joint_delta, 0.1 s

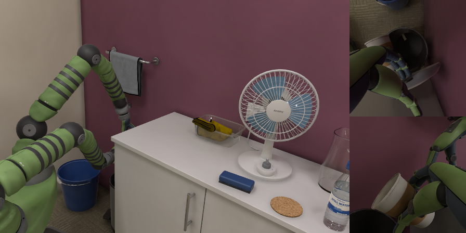R joints -62 97 0 64 9 -42 -22, 427 567 493, 40 52 -76, 31 70 64, 71, tips 14 -4 145, 23 82 144, 6 81 144. L joints 8 31 -48 109 48 34 77, 530 592 616, 79 -22 -58, 56 -15 82, 70, tips 15 2 145, 23 -83 144, 6 -84 144. Torso joints 202. Camera 490 -1028 1429, 13 92 -38, 99 -11 7

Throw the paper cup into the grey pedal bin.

R497579498340518576481485t501511502i499490499m500496499 L504500504499504499495498t500500500i500501500m500503499
